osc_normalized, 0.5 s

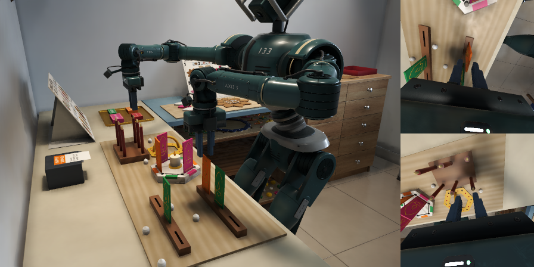R 492 -276 972, -1 0 -100, -1 -100 0, 25. L 397 182 935, 0 0 -100, -100 1 0, 21. Base. Camera 754 944 1294, -39 -86 -34, -91 41 -1

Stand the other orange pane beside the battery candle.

[0.000, 0.000, 0.000, 0.000, 0.000, 0.000, 0.54, -0.001, -0.002, -0.187, 0.000, 0.000, 0.000, 0.68, 0.000, 0.000, 0.000]
